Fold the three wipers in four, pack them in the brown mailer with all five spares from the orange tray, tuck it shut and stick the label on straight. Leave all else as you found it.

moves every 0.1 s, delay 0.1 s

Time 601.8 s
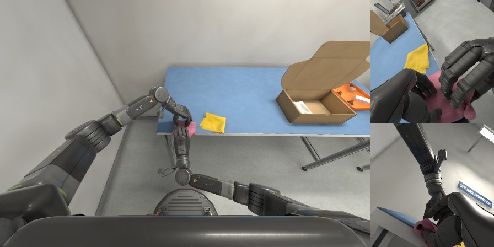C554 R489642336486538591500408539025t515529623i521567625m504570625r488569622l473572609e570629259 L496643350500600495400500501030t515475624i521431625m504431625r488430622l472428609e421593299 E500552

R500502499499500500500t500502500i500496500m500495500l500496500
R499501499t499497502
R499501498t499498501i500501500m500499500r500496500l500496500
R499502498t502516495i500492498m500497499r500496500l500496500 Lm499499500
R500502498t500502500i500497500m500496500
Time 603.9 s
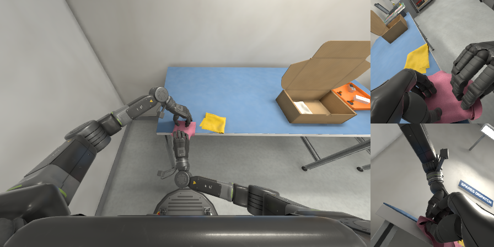C554 R489645334486540590500409540000t516545622i521558625m504556624r488553622l472555609e569630257 L496643350500600495400500501030t515476624i521431625m504431625r488430622l472428609e421593299 E500552

Rt500499501i500496499m499500500r500499500
Rt500498501i500497499
Rt500498501i500499500
Ri500499500
Rm501501501
R500500500t500499501i500500499r500501500l500501500
R498500500t500497500i500502500m500502500r500504500l500504500
R496500499t500495500i500503500m500502500r500507500l500506500
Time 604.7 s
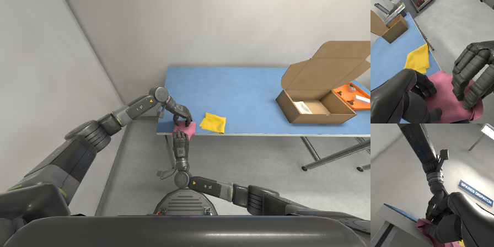C554 R488645334486540590500409541001t515540624i521555625m504557625r488552622l472554609e569630257 L496643350500600495400500501030t515476624i521431625m504431625r488430622l472428609e421593299 E500552

R496500498t500495500i500503501m500502500r500507500l500506500
R496501496 Lm500498500
R495501494i500501500
R495501492l501501500
R496500491
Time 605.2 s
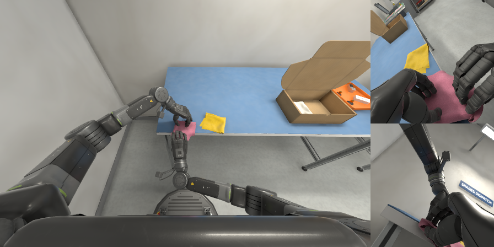C554 R486645333486540591500409540009t515535624i521559626m504559625r488560622l472561609e567630257 L496643350500600495400500501030t515475624i521431625m504430625r488430622l472428609e421593299 E500552

R499500490 Lm500499501
R500500490
R501501491
R500500492
R500500494
